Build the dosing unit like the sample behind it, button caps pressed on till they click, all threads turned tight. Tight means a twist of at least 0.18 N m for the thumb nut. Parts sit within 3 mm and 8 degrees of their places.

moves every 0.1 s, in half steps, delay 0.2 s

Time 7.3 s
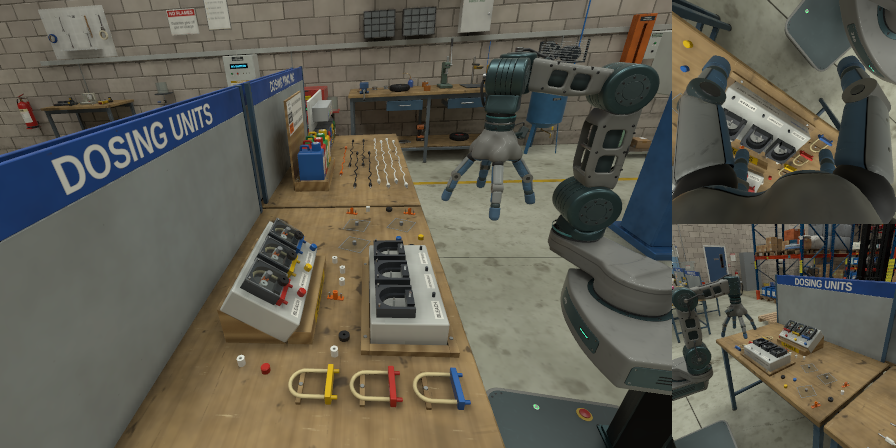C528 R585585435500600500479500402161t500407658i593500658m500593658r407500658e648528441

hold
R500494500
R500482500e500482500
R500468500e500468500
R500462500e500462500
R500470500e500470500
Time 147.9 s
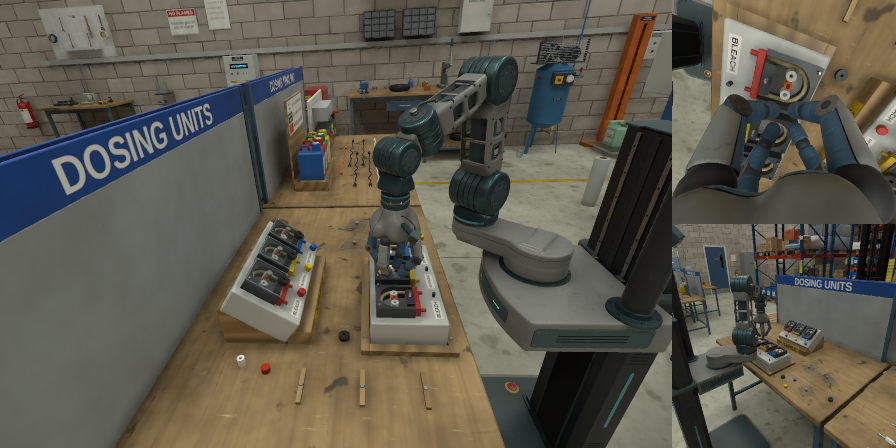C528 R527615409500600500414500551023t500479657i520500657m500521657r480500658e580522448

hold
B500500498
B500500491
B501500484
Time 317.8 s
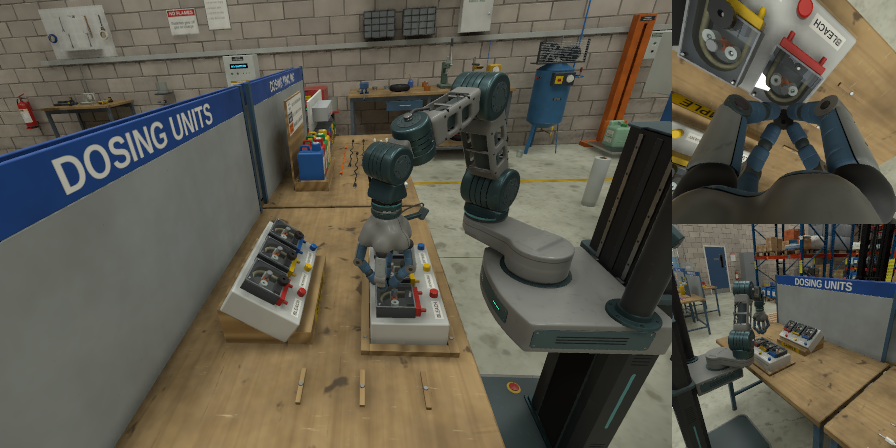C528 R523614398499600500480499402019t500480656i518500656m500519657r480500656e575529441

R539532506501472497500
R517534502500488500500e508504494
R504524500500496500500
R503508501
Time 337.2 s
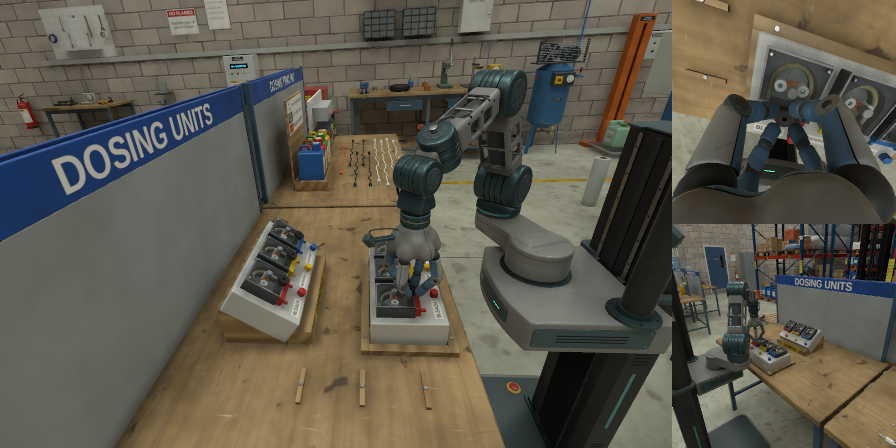C528 R536622400500600500552500586024t500479657i522500658m500521658r480500657e585528444

R500498500500384500500t500499500i501500500m500502500r498500500
R500498500500380500500t500498501i501500500r498500501
R500500500500380500500i501500500e499500498
R500502500500380500500
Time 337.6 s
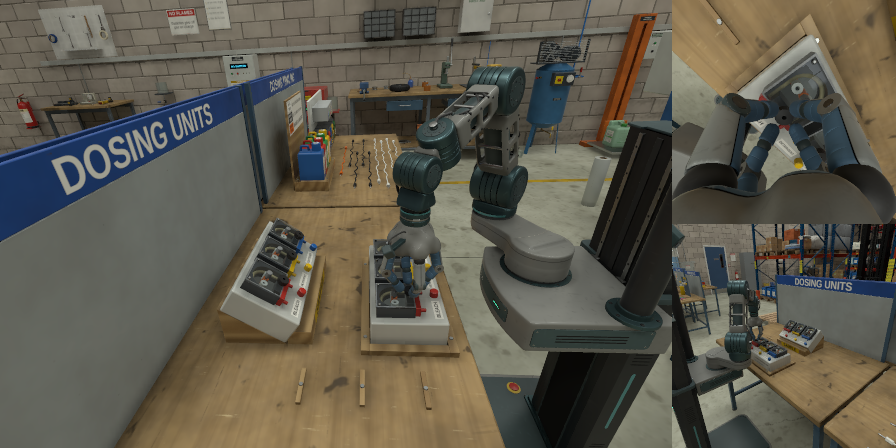C528 R536621400500600500481500598027t500477657i523500657m500523658r477500657e585527445

R502500499500380500500r499500500
R500500500500380500500
R498500501500380500500
R500498500500380500500
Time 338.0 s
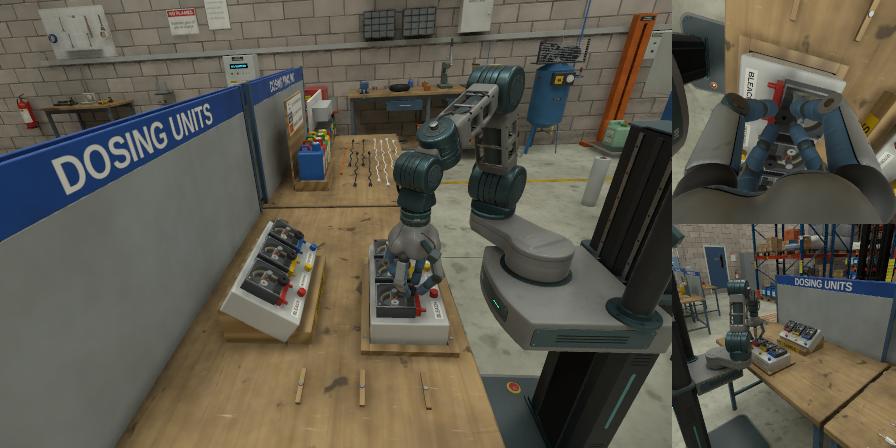C528 R536621400500600500412500548029t500476658i524500657m500524658r476500658e584526445

R500500500500380500500
R500500500500378500500
R500500500500378500500e499502498
R500500500500380500500
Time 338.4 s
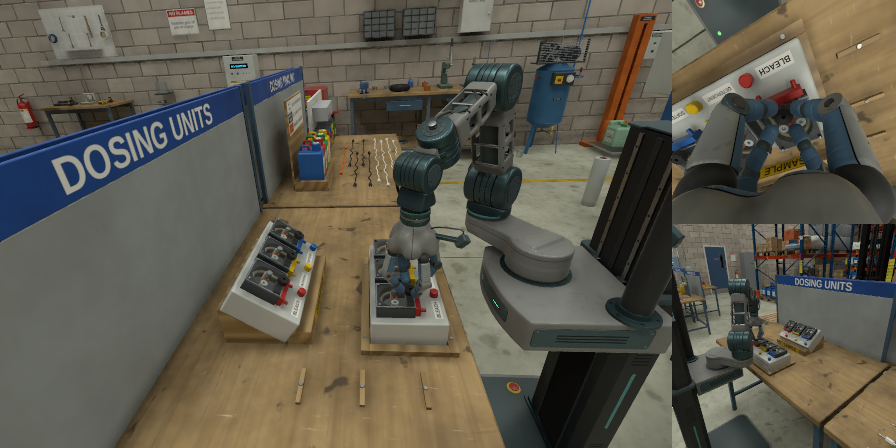C528 R536621400500600500407500462029t500476658i524500657m500524658r476500657e583525445

R500500500500380500500
R500500500500380500500
R500500500500380500500
R502500499500380500500
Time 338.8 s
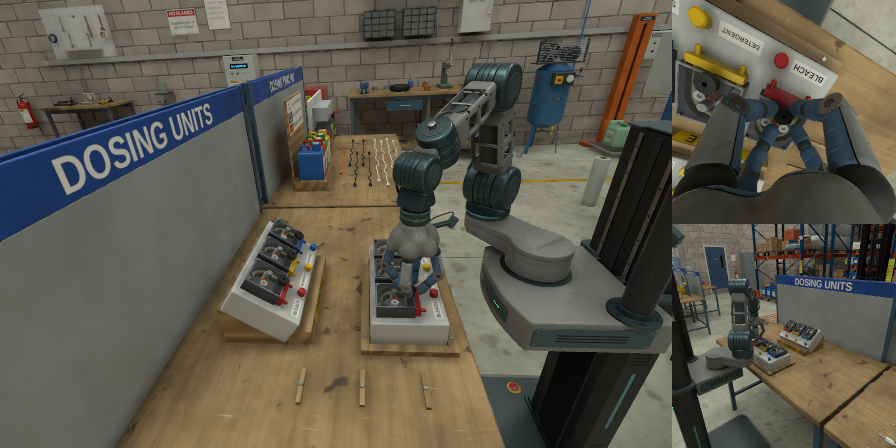C528 R536621400500600500471500404029t500476658i524500657m500524658r476500657e583525445

R500500500500380500500
R500500500500380500500
R500500500500380500500
R500500500501380502500
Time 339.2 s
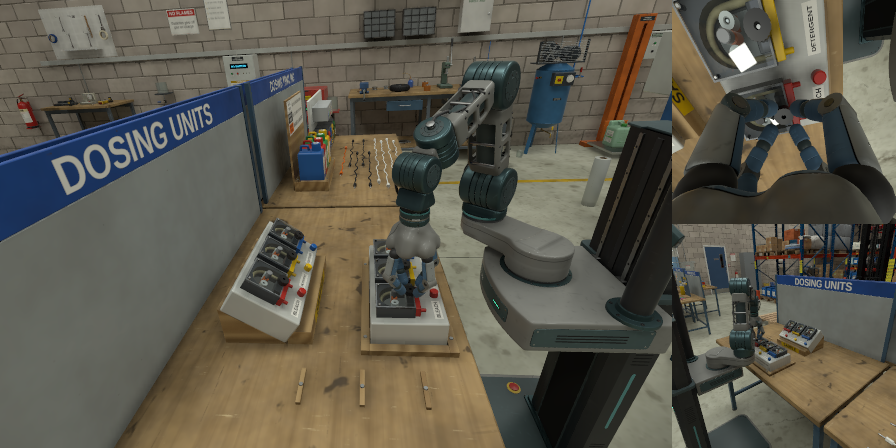C528 R536621400501600500555499417029t500476658i524500657m500524658r476500657e582524446

R500500500500380500500
R500500500500380500500e504504500
R500502500498380501500
R503504501498388501500
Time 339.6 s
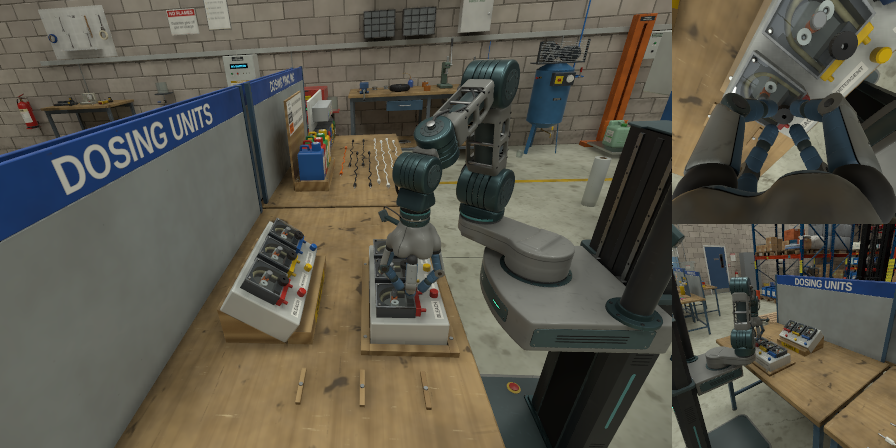C528 R536621400501600500599499490029t500476658i524500657m500524658r476500657e581524445

R500504500500428500500
R497502499500472500500
hold
R500500500
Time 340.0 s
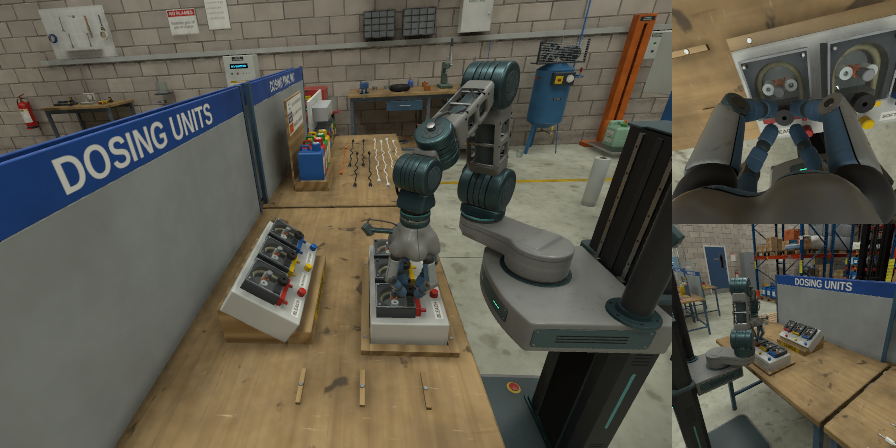C528 R536622400501600500585499552029t500476658i524500657m500524658r476500657e582524445

R500502500500502500500t500506500i495500500m500495500r505500500
R500504500500506500500
R500508500501512502500t500506500i495500500m500495500r505500500
R500508500501514502500t500501500i500500499m500499500r505500500
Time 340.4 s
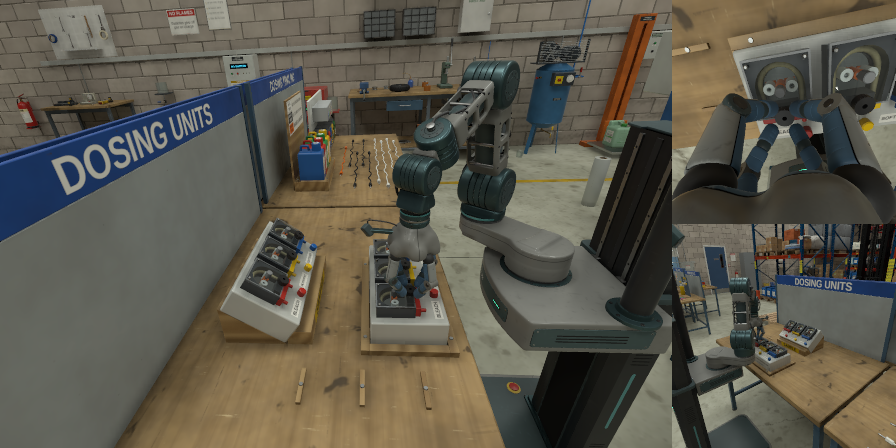C528 R536622400500600500586500552025t500479658i522500658m500522658r477500657e581524445

R502506499500522500500t500503498i496500498m500495498r503500498
R501506502499554498500t500508496i489500495m500488494r509500495
R501504502500590500500t500512494i481500492m500481491r515500492
R501504502500610500500t500512494i480500490m500480489r517500491
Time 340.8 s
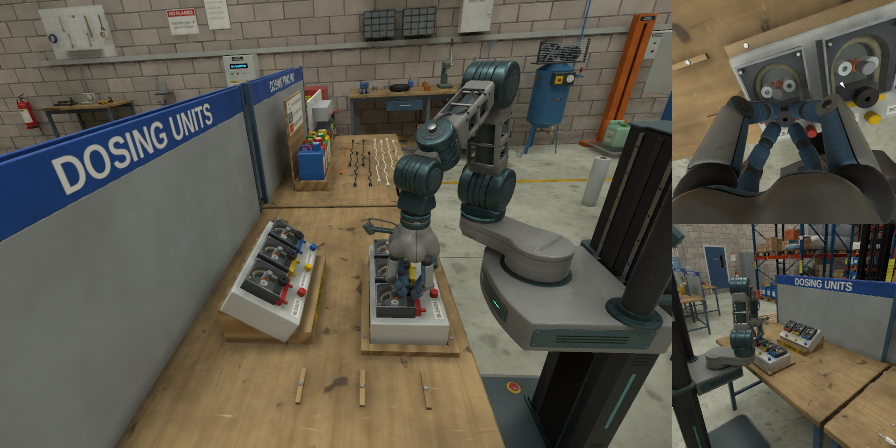C528 R536622400500600500593500538021t500481658i521500657m500521658r481500657e581524445

R502504499500614500500m500481490r516500492
R502504499499614498500i482500491
R502504499499614498500
R502504499499614498500e503508496
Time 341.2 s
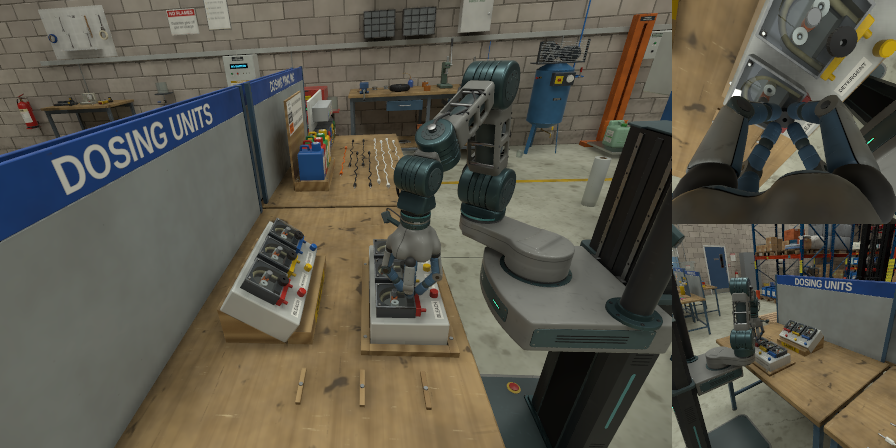C528 R535622400499600500593501462019t500482657i520500657m500520657r482500656e582524445

R502504499502614499500
R502504499500614500500
R501504497500614500500
R501504497500614500500
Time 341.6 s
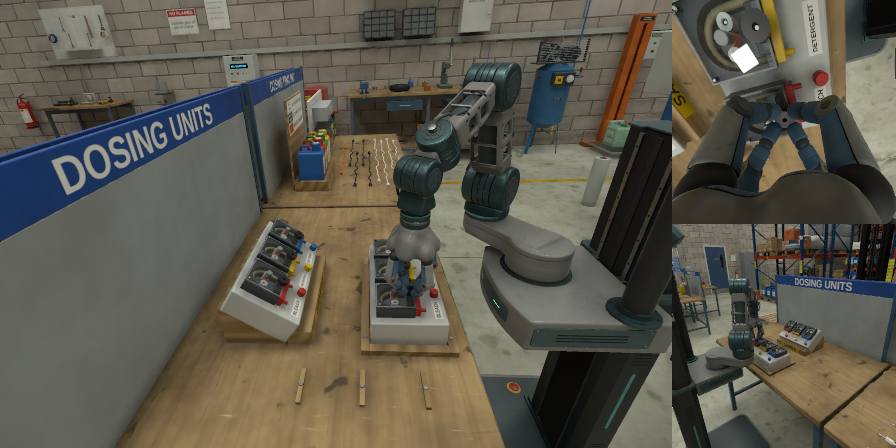C528 R535622401500600501535501406019t500482657i519500657m500520657r482500656e582525445

R501504497500612500500
R501504497498612501500
R501504497498614501500
R501504497497614499500e506510499
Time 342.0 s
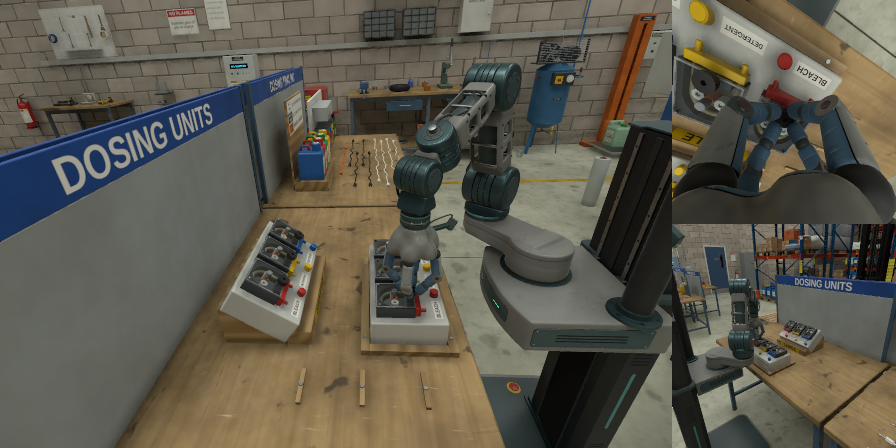C528 R536622401500600501455501411019t500482657i519500657m500520657r482500656e582525445

R498504496499614498500
R498504496500614500500
R498504496500614500500
R499504498499614503500
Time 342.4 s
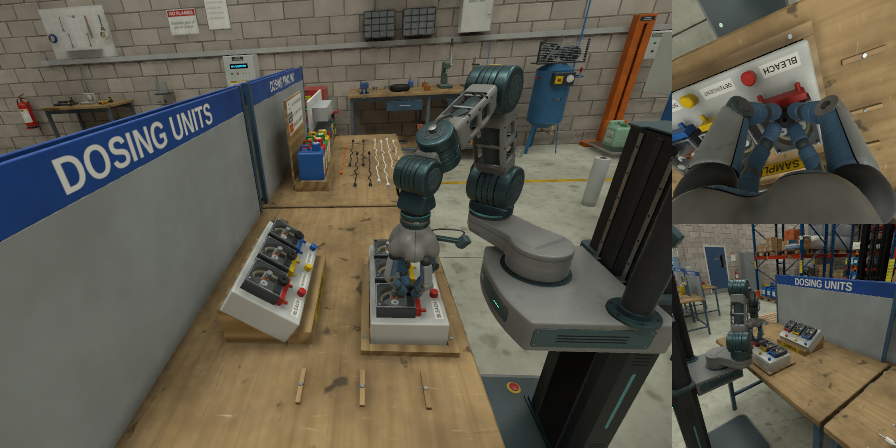C528 R536622401500600500404500473019t500482657i519500657m500520657r482500657e583526445

R499504498499614503500
R499504498500614500500m501481490
R497504499500614500500
R497504499500614500500m501481490e507508496
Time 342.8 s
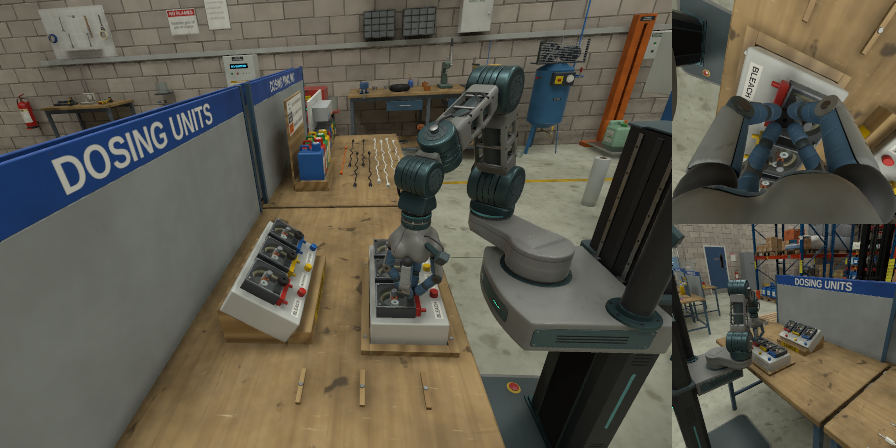C528 R536622400500600500415499552019t500482657i519500657m500520657r482500657e584526445

R497504499498614501500m501481490
R498504501498614501500m501481490
R498504501500614500500m501481490
R500504500500614500500m501481490
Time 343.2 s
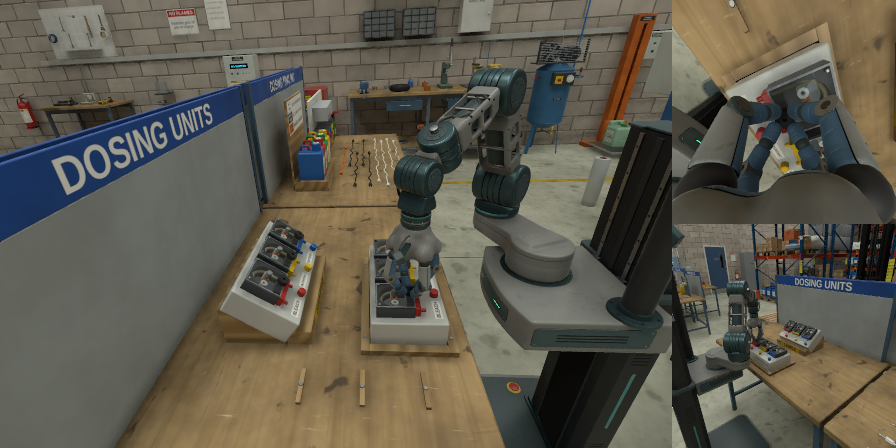C528 R536623400500600500481500598018t500482657i519500657m500520657r482500657e585528444

R500504500500606500500t500511495m502481490r515501492
R500504500500568500500i482501491m502481490r515501492
Ri482501491m502481490r515501492
R500504500502506499500i482501491m502481490r515501492
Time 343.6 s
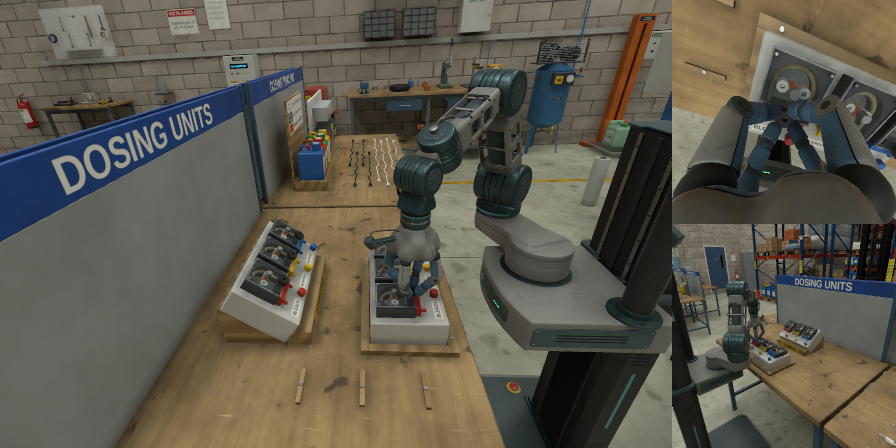C528 R536623400500600500554500584018t500482657i519500657m500520657r482500656e585528444

Ri482501491m502481490r515501492
Ri482501491m502481490r515501492
Rt500508497i486501494m501485493r512501495
R501502502t500503499i495500498m500495498r504500498
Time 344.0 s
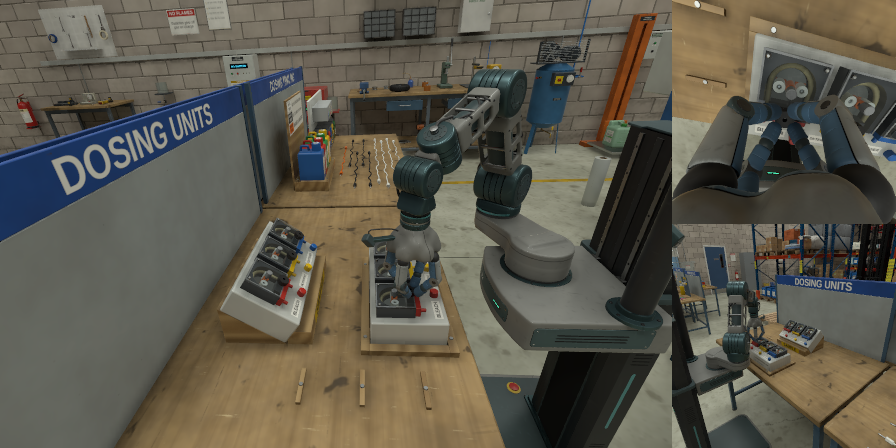C528 R536623400500600500559500581019t500482657i519500657m500520657r482500657e585528444

R501498502499498498500t500499500i501500500m500501500r499500500
R501494502499484498500t500497500i503500500m500503500r497500500
R501490502500466500500t500497499i503500499m500503499r497500499
R500490500500434500500e505500502
R500494500500406500500t500498500i501500500m500502500r498500500
R500498500500392500500t500498501i501500501r498500501
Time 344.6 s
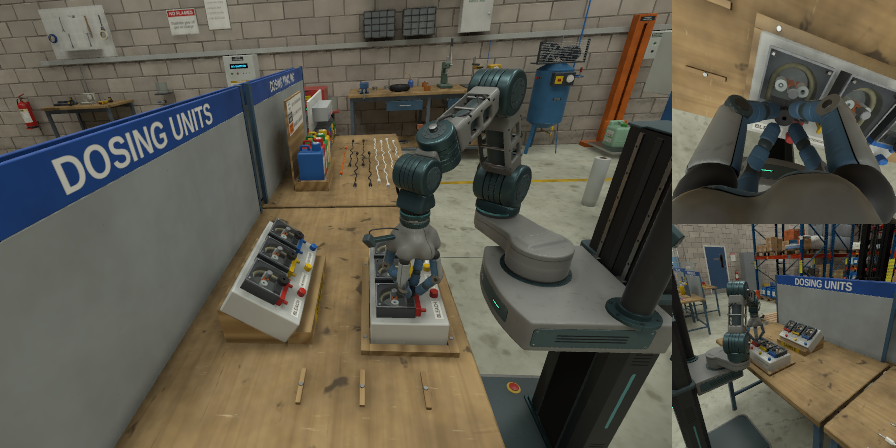C528 R536621400500600500548500588024t500479657i522500657m500522657r479500657e585528444

R499500498498388501500t500498501r498500501
R500502500500388500500
R500500500500388500500t500499500
R500500500500388500500
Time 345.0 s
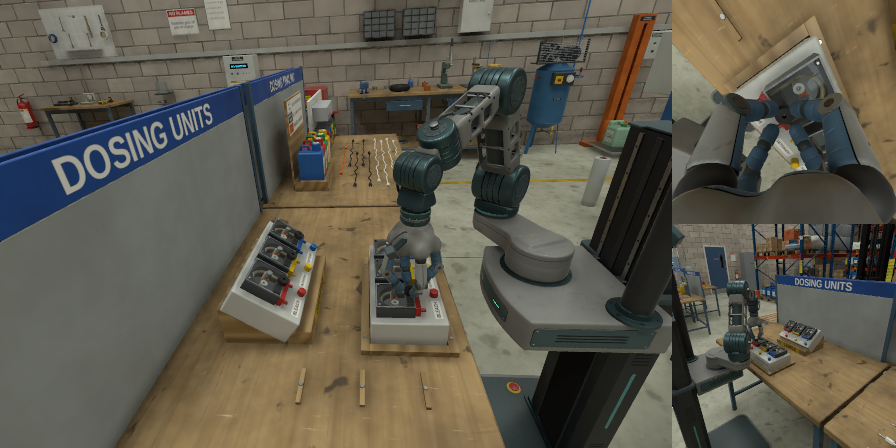C528 R536621400500600500476500597028t500477657i524500657m500524657r477500657e585527445

R500500500500388500500
R500500500500388500500e500502500
R500500500500388500500
R501500502500388500500
